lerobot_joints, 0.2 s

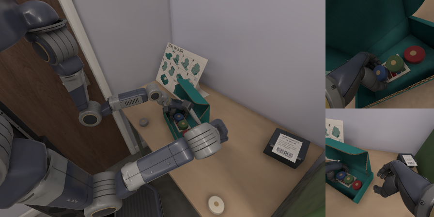R joints -22 20 19 92 27 -76 1, 517 -27 181, -11 51 -85, 98 22 0, 30, tips 15 24 124, 21 69 125, 4 70 125, -12 70 122, -28 72 109. L joints -40 2 43 90 -2 -54 2, 484 216 33, 0 0 -100, -100 -9 0, 62, tips 15 -8 125, 21 -85 125, 4 -85 126, -13 -86 122, -27 -88 109. Torso joints 675. Base. Camera 330 -366 649, 9 74 -66, 97 -22 -12
{"right_j1.pos": -21.5, "right_j2.pos": 19.7, "right_j3.pos": 19.3, "right_j4.pos": 91.7, "right_j5.pos": 26.8, "right_j6.pos": -76.0, "right_j7.pos": 0.9, "right_grip.pos": 31, "right_thumb_x.pos": 15.3, "right_thumb_y.pos": 24.3, "right_thumb_z.pos": 123.9, "right_index_x.pos": 21.2, "right_index_y.pos": 69.4, "right_index_z.pos": 125.4, "right_middle_x.pos": 3.6, "right_middle_y.pos": 69.6, "right_middle_z.pos": 125.4, "right_ring_x.pos": -12.3, "right_ring_y.pos": 69.7, "right_ring_z.pos": 121.9, "right_little_x.pos": -27.6, "right_little_y.pos": 71.9, "right_little_z.pos": 109.3, "left_j1.pos": -39.5, "left_j2.pos": 1.9, "left_j3.pos": 43.1, "left_j4.pos": 89.6, "left_j5.pos": -2.3, "left_j6.pos": -53.8, "left_j7.pos": 1.7, "left_grip.pos": 65, "left_thumb_x.pos": 15.0, "left_thumb_y.pos": -8.0, "left_thumb_z.pos": 124.6, "left_index_x.pos": 21.1, "left_index_y.pos": -85.1, "left_index_z.pos": 125.4, "left_middle_x.pos": 3.9, "left_middle_y.pos": -85.0, "left_middle_z.pos": 125.6, "left_ring_x.pos": -12.6, "left_ring_y.pos": -85.6, "left_ring_z.pos": 121.9, "left_little_x.pos": -27.4, "left_little_y.pos": -87.7, "left_little_z.pos": 108.9, "t1.pos": 675.0, "forward.pos": 0.0, "left.pos": 0.0, "turn_left.pos": 0.0}

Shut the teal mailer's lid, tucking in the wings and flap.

{"right_j1.pos": -20.1, "right_j2.pos": 24.8, "right_j3.pos": 19.5, "right_j4.pos": 85.5, "right_j5.pos": 28.3, "right_j6.pos": -77.4, "right_j7.pos": -0.3, "right_grip.pos": 32, "right_thumb_x.pos": 15.4, "right_thumb_y.pos": 24.1, "right_thumb_z.pos": 123.9, "right_index_x.pos": 21.2, "right_index_y.pos": 68.8, "right_index_z.pos": 125.4, "right_middle_x.pos": 3.7, "right_middle_y.pos": 69.0, "right_middle_z.pos": 125.4, "right_ring_x.pos": -12.3, "right_ring_y.pos": 70.3, "right_ring_z.pos": 122.0, "right_little_x.pos": -27.7, "right_little_y.pos": 72.0, "right_little_z.pos": 109.4, "left_j1.pos": -38.9, "left_j2.pos": 2.8, "left_j3.pos": 42.9, "left_j4.pos": 94.7, "left_j5.pos": -2.4, "left_j6.pos": -59.6, "left_j7.pos": 0.9, "left_grip.pos": 65, "left_thumb_x.pos": 15.1, "left_thumb_y.pos": -8.1, "left_thumb_z.pos": 124.6, "left_index_x.pos": 21.0, "left_index_y.pos": -84.9, "left_index_z.pos": 125.4, "left_middle_x.pos": 3.9, "left_middle_y.pos": -85.9, "left_middle_z.pos": 125.6, "left_ring_x.pos": -12.6, "left_ring_y.pos": -85.8, "left_ring_z.pos": 121.9, "left_little_x.pos": -27.4, "left_little_y.pos": -87.8, "left_little_z.pos": 108.9, "t1.pos": 675.1, "forward.pos": 0.0, "left.pos": 0.0, "turn_left.pos": 0.0}
